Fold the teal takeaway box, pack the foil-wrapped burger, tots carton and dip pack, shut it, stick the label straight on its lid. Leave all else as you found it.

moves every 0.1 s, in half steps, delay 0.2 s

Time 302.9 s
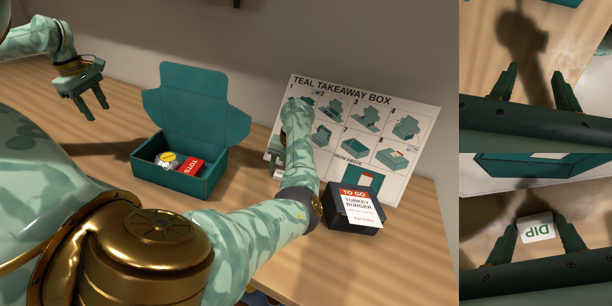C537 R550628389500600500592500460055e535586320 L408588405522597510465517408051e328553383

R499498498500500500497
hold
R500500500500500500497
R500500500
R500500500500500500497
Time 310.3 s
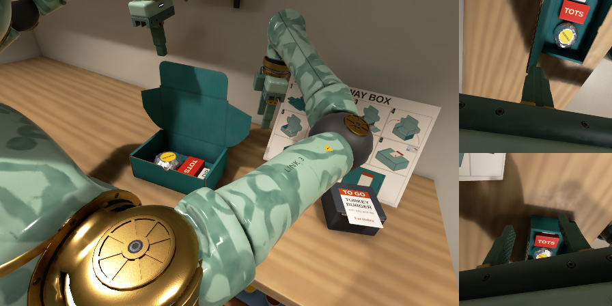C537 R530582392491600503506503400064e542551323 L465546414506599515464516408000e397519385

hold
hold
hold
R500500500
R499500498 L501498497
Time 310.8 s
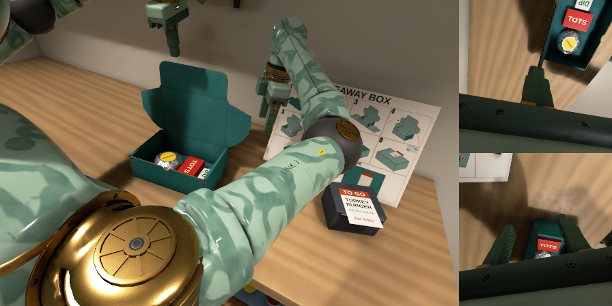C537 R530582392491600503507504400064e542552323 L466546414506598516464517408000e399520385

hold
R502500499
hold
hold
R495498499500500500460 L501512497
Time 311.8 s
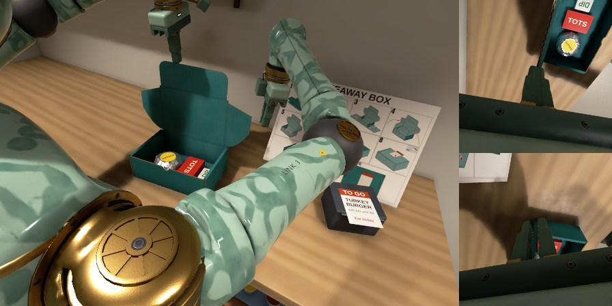C537 R528582392492600503506503400000e541551323 L466550413507598517464518408000e397522387

L481524456
L478536450498500501500
L480554454e472524519
L484570465e480536521
L489574474e482540520
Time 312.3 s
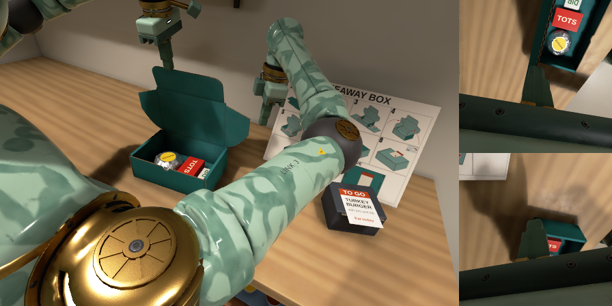C537 R527582392492600503506503400000e541551323 L461555400507598518464519408000e388522389

L492570482
L497568495
L503568510
L511564526
L514556531
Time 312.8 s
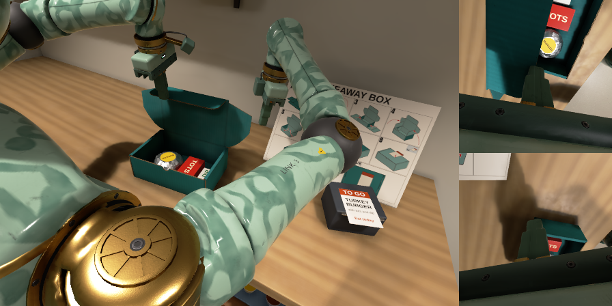C537 R528582392492600503506503400000e541551323 L460574397507598516464518408000e385533394

L508534521
L499508503
L490480478
L476456459
L450430458
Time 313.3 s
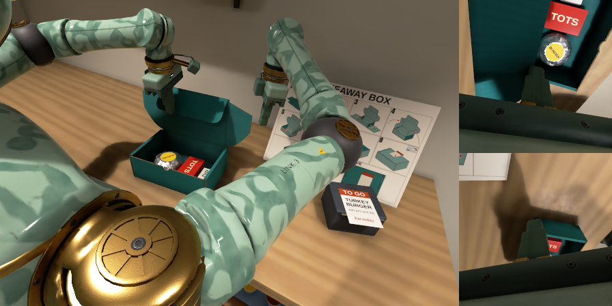C537 R528582392492600503506503400000e541551323 L461581401507598516464517408000e386538395

L423420471499502498500
L402450507496514498500e401494505
L391492543491526496500
L399520569489532497500
L416532578491534501500
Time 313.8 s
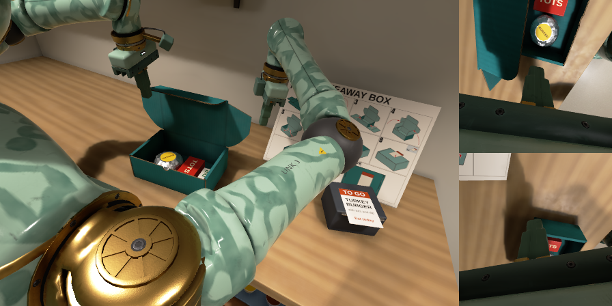C537 R528582392492600503506503400000e541551323 L440567398511598513456517412000e364533394

L445546588493534504500
L475554599492532507500
L503550600489526509500
L521538590488520507500
L517520553493512504500
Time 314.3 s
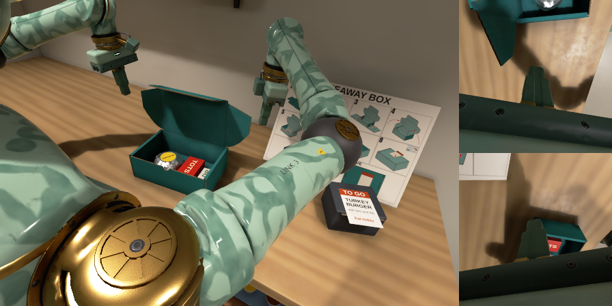C537 R528582392492600503506503400000e542551323 L428579422510599500432507427000e359548396

L505506516
hold
hold
hold
hold
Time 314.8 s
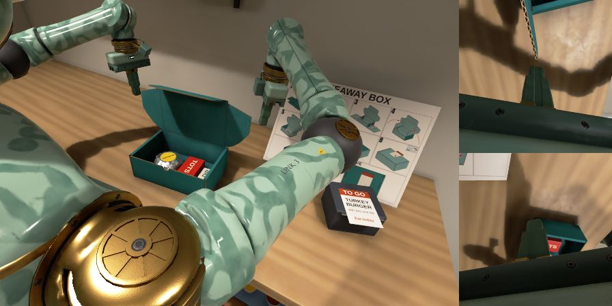C537 R528582392492600503506503400000e541551323 L429582429508600497428504431000e365550397

hold
L499496498
hold
L500498500
hold
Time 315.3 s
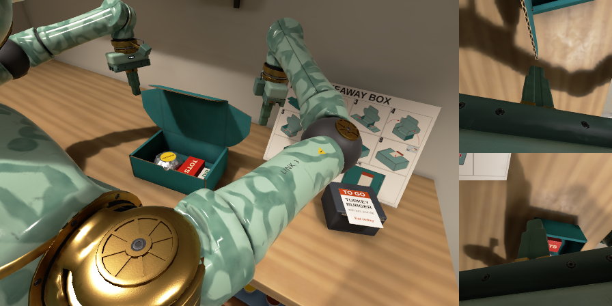C537 R528582392492600503506503400000e541551323 L430581429508600497428504431000e365549397

hold
R483498503 L511500491
R468498505 L519500482
R468500500501502502500 L515498477500498500500
R475500489501506502500 L506498475500494500500
R480500477500512500500 L499498470498486501500
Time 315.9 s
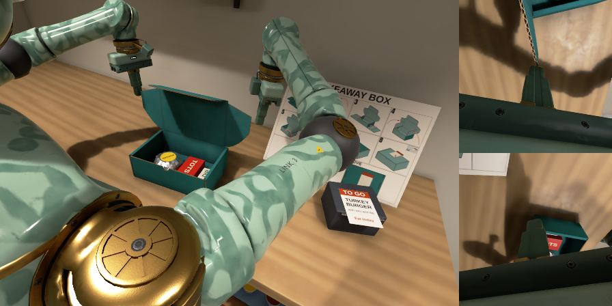C537 R523582393492600503505504400000e541551324 L433581427508600497428504431000e366549397

R478498471498518501500 L497500463497482499500
R465498465497526502500 L501498451497474499500
R452498461495532503500 L507498440496468500500
R441500467490536506500e501486497 L518500436489464504500
R440500477482536508500 L527502440481464507500
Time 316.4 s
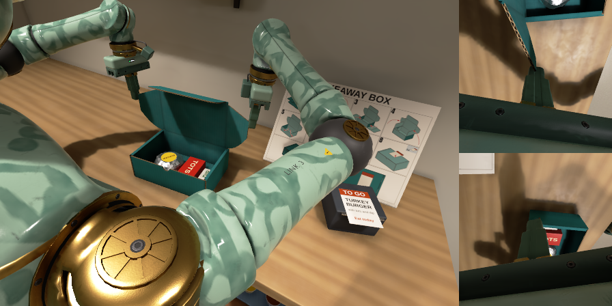C537 R517582386493600503488502401000e545549319 L432581417508600498441503419000e361546397

R440502493477528509500 L539502452476472510500
R446506511476518510500 L546506468477482511500
R463514531482510508500 L547516493483490507500
R478522541489504504500 L544526511489496504500
R488528523491500505500 L524530509490500503500
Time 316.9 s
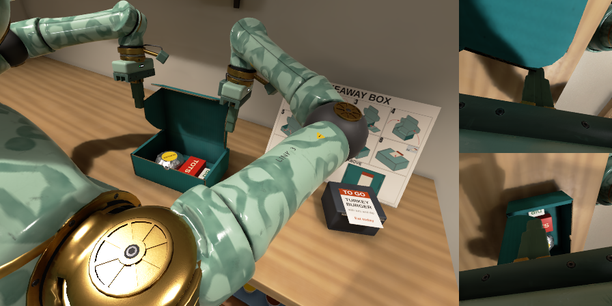C537 R502584385486598487464482408000e537545327 L443583406502598481464483408000e373542397

R491530496493500504500 L505530492492500502500
R487526470506500499500 L489526469505500497500e473526505
R481524456517498493500 L480528454515502494500
R480530451518500492500 L479532449517502493500
R481534453518500492500 L483536452518502494500
